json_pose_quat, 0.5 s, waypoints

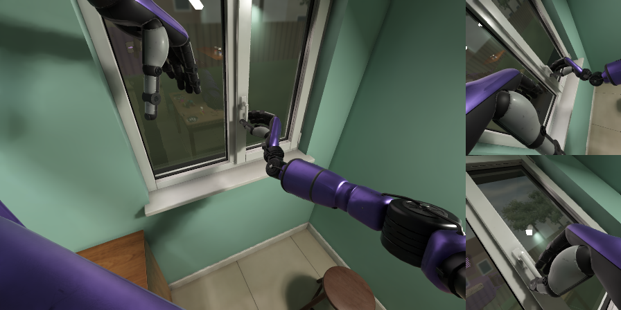R 1018 289 1396, 43 90 5, 82 -41 41, 29, tips 29 42 221, 37 97 220, 7 96 219, -22 98 213, -48 99 192. L 550 371 1651, 0 0 -100, -100 0 0, 168, tips 26 19 216, 37 -182 218, 7 -183 219, -22 -184 213, -49 -181 180. Camera 117 33 1836, 75 29 -59, 36 -93 0
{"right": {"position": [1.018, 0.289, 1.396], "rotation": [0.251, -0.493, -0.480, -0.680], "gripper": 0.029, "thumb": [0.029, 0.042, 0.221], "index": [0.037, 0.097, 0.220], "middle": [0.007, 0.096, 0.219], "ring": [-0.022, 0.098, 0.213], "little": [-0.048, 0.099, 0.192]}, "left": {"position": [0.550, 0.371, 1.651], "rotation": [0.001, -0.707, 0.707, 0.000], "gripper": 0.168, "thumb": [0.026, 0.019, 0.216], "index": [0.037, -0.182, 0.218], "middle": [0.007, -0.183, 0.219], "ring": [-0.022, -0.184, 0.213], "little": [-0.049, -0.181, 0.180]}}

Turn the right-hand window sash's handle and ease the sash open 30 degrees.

{"right": {"position": [1.054, 0.251, 1.434], "rotation": [0.012, -0.372, -0.661, -0.651], "gripper": 0.000, "thumb": [0.029, 0.082, 0.211], "index": [0.036, 0.085, 0.215], "middle": [0.007, 0.091, 0.217], "ring": [-0.022, 0.090, 0.213], "little": [-0.048, 0.094, 0.192]}, "left": {"position": [0.552, 0.369, 1.651]}}
